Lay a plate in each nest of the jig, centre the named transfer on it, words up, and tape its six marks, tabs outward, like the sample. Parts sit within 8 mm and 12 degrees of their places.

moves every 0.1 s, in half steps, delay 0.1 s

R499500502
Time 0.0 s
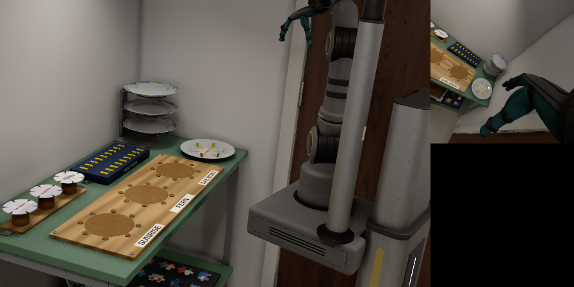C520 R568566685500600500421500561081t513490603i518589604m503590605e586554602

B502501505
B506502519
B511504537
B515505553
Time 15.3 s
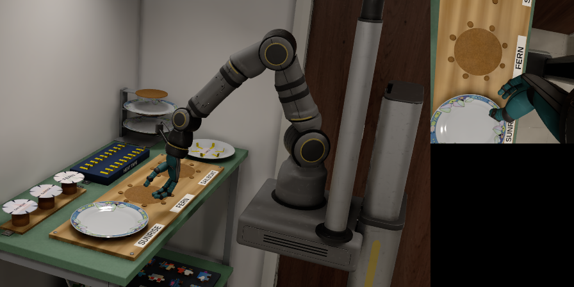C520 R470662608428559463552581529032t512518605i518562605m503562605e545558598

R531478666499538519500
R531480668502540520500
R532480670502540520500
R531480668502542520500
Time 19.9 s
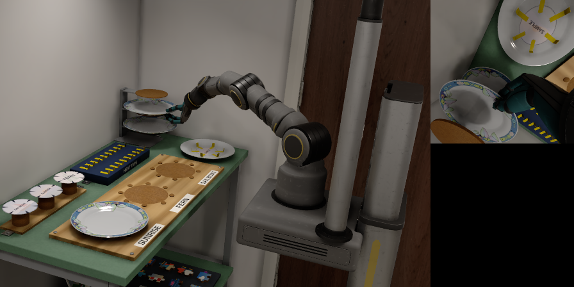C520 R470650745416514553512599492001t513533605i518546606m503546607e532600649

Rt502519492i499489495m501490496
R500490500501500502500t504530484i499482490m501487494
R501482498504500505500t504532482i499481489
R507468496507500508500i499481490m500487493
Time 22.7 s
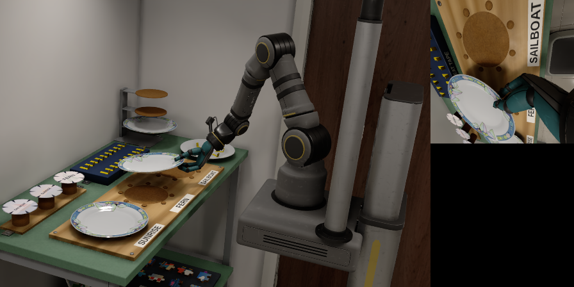C520 R483662651406511468510599504000t513534605i518545605m501544605e545565625

R489510455
R493504475499490502500
hold
Rt500531483i499480489m504487493
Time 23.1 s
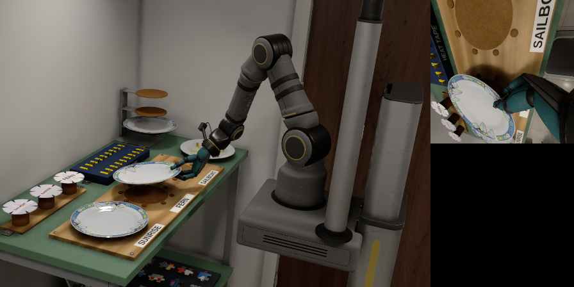C520 R482664644409511459511599504000t513534605i518545605m501544605e544565625

hold
R500498500
hold
R500500500
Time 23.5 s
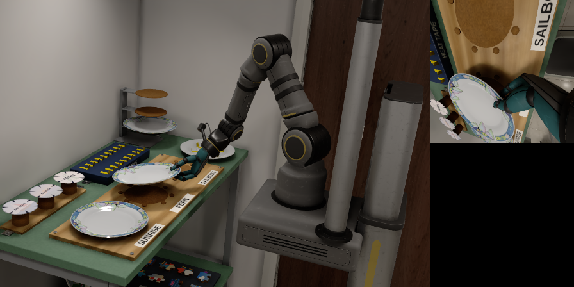C520 R482664644410511458510599504000t513535605i517545605m501544605e543565625

R501508498500500500500
R501520496501500498500
R500534494503500495500e478512504
R502544493505500488500
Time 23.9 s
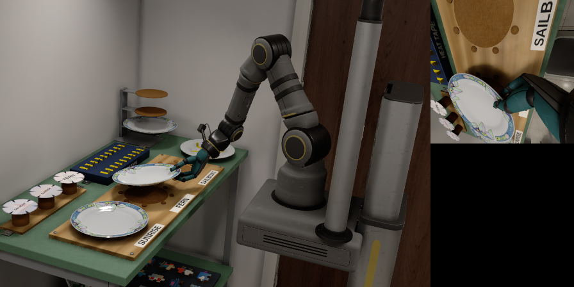C520 R482665643410512458511599505000t513534605i516545605m501544605e543566625

R500542494510500478500
R500534494513500467500t499531482
R499524496517500459500
R498516499520500454500
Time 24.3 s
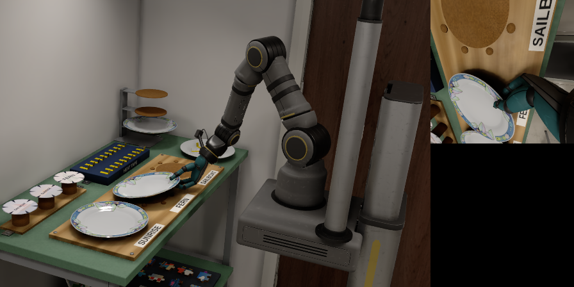C520 R482672642411522459520598509000t512535604i516545605m501544605e539567625

R498514499522500454500
R496512501522500454500t501530483m504486492
R494510502521500458500
R494508502519500465500
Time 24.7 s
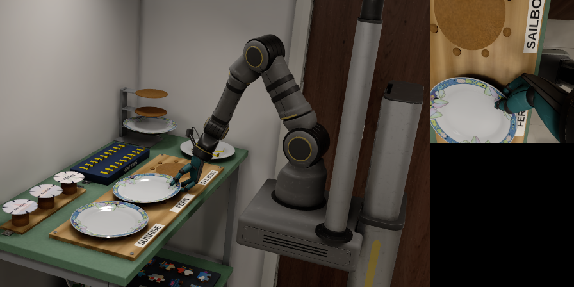C520 R482676642421549463545587520000t510535604i516545605m501545606e536566616

R496504501514500477500
R498502501
hold
hold
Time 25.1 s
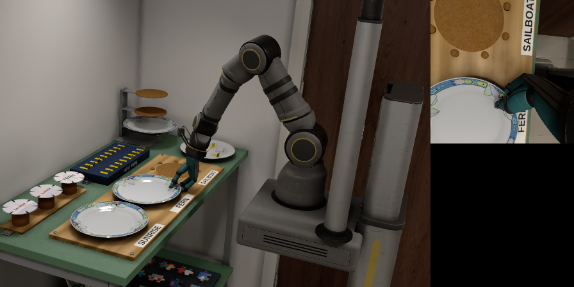C520 R482677642427560467554580525000t510536604i516545605m502545606e534566612

R501500502499500498500
hold
hold
hold
